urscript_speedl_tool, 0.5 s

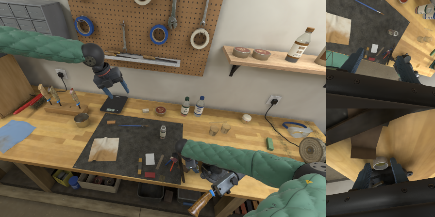R 249 834 453, 50 87 -3, 6 0 100, 44. L -181 443 604, 34 93 15, 92 -36 13, 74. Camera 850, 4 66 75, 100 -7 0

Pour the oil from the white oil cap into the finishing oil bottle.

speedl(in_tool([0.001, 0.000, 0.001, 0.01, 0.00, 0.01]), a=5) # right
rq_move(183) # right
speedl(in_tool([0.000, 0.000, 0.000, 0.00, 0.00, 0.00]), a=5) # left
rq_move(83) # left
